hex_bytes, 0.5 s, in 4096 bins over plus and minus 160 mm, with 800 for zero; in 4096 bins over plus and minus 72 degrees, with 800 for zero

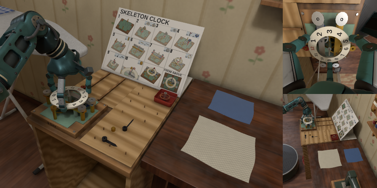R -201 426 559, 0 100 0, -84 0 -54, 114, tips 0 -67 153, 56 32 153, -56 32 152. Base. Camera 1263, 5 58 81, 100 -9 0

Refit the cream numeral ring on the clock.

8008018048008008000AD8006D97FC93E8C68036C68D180E800800800
